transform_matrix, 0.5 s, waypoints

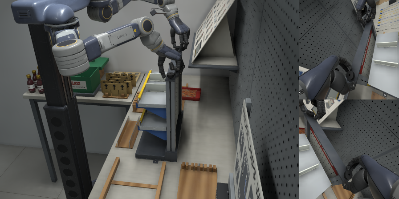R 482 -154 411, -1 -1 -100, 89 45 -1, 37, tips 15 21 125, 24 73 126, 7 72 126, -10 41 65, -21 40 59. L 483 166 410, -1 0 -100, -73 69 1, 37, tips 15 -21 124, 24 -73 125, 6 -72 125, -10 -40 65, -22 -39 59. Base. Camera 617 -1228 912, -18 85 -50, 98 18 -4
right matrix: -0.448 0.894 -0.005 0.482 0.894 0.448 -0.006 -0.154 -0.003 -0.008 -1.000 0.411; gripper: 0.037; thumb: 0.015 0.021 0.125; index: 0.024 0.073 0.126; middle: 0.007 0.072 0.126; ring: -0.010 0.041 0.065; little: -0.021 0.040 0.059
left matrix: -0.688 -0.726 -0.005 0.483 -0.726 0.688 0.003 0.166 0.002 0.005 -1.000 0.410; gripper: 0.037; thumb: 0.015 -0.021 0.124; index: 0.024 -0.073 0.125; middle: 0.006 -0.072 0.125; ring: -0.010 -0.040 0.065; little: -0.022 -0.039 0.059
base: 0.000 0.000 0.000

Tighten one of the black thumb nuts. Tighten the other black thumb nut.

right matrix: -0.966 0.259 -0.002 0.484 0.259 0.966 -0.003 -0.154 0.001 -0.004 -1.000 0.411; index: 0.023 0.074 0.126; middle: 0.007 0.073 0.126; ring: -0.010 0.041 0.066; little: -0.021 0.039 0.060
left matrix: 0.092 -0.996 -0.004 0.484 -0.996 -0.092 -0.005 0.166 0.005 0.005 -1.000 0.411; gripper: 0.036; thumb: 0.016 -0.021 0.124; ring: -0.010 -0.041 0.066; little: -0.021 -0.039 0.059
